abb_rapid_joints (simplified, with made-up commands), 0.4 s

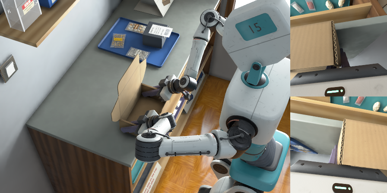R joints 98 15 -124 113 -150 74 -62, 544 -39 875, 79 4 -62, -6 100 0, 9. L joints 105 39 -134 126 -159 68 -62, 533 189 877, 78 3 -63, -4 100 -1, 14. Torso joints 341. Base. Camera -16 1031 2309, 30 -56 -77, -89 -46 -1
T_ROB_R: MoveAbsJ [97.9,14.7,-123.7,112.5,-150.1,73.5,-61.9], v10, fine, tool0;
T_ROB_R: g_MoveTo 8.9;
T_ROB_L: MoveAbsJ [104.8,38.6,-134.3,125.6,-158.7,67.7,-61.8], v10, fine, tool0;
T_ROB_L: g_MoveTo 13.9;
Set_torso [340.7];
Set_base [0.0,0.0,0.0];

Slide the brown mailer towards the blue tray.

T_ROB_R: MoveAbsJ [97.9,15.0,-124.1,112.9,-151.4,74.4,-61.0], v20, fine, tool0;
T_ROB_R: g_MoveTo 0.1;
T_ROB_L: MoveAbsJ [110.4,48.9,-124.1,138.4,-148.1,73.5,-71.8], v300, fine, tool0;
T_ROB_L: g_MoveTo 30.0;
Set_base [0.1,0.1,0.0];
